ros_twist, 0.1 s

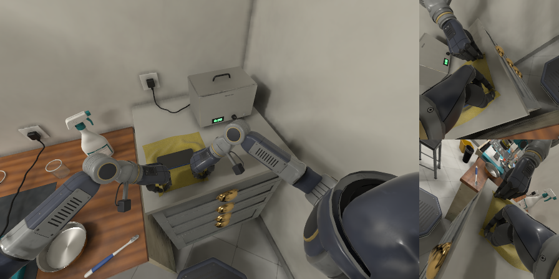R 421 -116 909, 5 -1 -100, 10 100 -1, 0, tips 16 42 122, 17 54 124, 6 44 70, -9 40 62, -20 39 56. L 421 34 909, 5 1 -100, -7 100 1, 0, tips 16 -38 123, 17 -54 124, 6 -44 68, -10 -40 61, -20 -39 55. Base. Head -20 49. Camera 106 -27 1495, 62 -22 -76, -34 -94 0

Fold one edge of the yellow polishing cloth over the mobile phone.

right_twist: {linear: {x: 0.000, y: 0.004, z: -0.001}, angular: {x: 0.00, y: 0.00, z: 0.00}}
right_gripper: {position: 0.000}
right_thumb: {thumb_x: 0.000, thumb_y: 0.000, thumb_z: 0.000}
right_index: {index_x: 0.000, index_y: 0.000, index_z: 0.000}
right_middle: {middle_x: 0.000, middle_y: 0.000, middle_z: -0.018}
right_ring: {ring_x: 0.000, ring_y: -0.001, ring_z: -0.014}
right_little: {little_x: 0.000, little_y: 0.000, little_z: 0.000}
left_twist: {linear: {x: 0.004, y: -0.007, z: 0.000}, angular: {x: 0.00, y: 0.00, z: 0.00}}
left_gripper: {position: 0.000}
left_thumb: {thumb_x: 0.000, thumb_y: 0.000, thumb_z: 0.000}
left_index: {index_x: 0.000, index_y: 0.000, index_z: 0.000}
left_middle: {middle_x: 0.000, middle_y: 0.000, middle_z: -0.009}
left_ring: {ring_x: 0.000, ring_y: 0.000, ring_z: 0.000}
left_little: {little_x: 0.000, little_y: 0.000, little_z: 0.000}
cmd_vel: {linear: {x: 0.000, y: 0.000}, angular: {z: 0.00}}
head: {pan: 0.00, tilt: 0.00}
